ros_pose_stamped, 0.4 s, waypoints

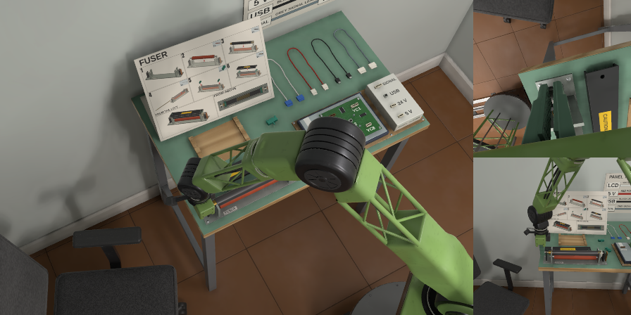R 835 66 41, 0 0 -100, 79 -61 0, 6. Camera 499 623 1680, 17 -42 -89, -91 -41 2
pose: {position: {x: 0.8354, y: 0.0658, z: 0.0413}, orientation: {x: 0.897, y: 0.443, z: 0.003, w: 0.000}}
gripper: {position: 0.0064}

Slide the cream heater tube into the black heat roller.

pose: {position: {x: 0.8325, y: 0.0619, z: 0.0409}, orientation: {x: 0.897, y: 0.443, z: 0.003, w: 0.001}}
gripper: {position: 0.0000}
